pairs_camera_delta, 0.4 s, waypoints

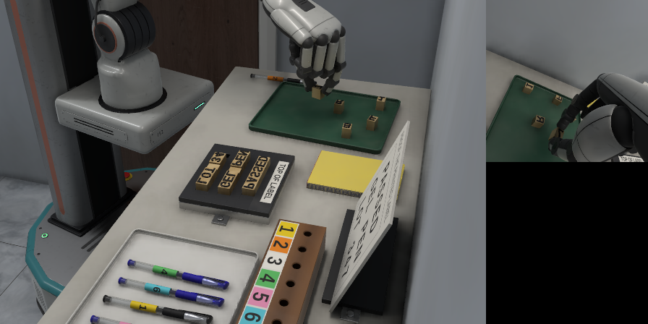R 143 -149 1167, 8 86 50, 78 26 -57, 3, tips 30 47 177, 30 84 178, 7 57 90, -14 54 83, -30 54 78. Camera 598, -2 -83 -55

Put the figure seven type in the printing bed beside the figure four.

position x=-104 y=+40 z=-93 rotation rx=+0.4 ry=-7.0 rz=-4.3 grip=-3 thumb thumb_x=+1 thumb_y=+5 thumb_z=-1 index index_x=+0 index_y=-5 index_z=-2 middle middle_x=+0 middle_y=+0 middle_z=+0 ring ring_x=+0 ring_y=+0 ring_z=+0 little little_x=+1 little_y=+0 little_z=+0
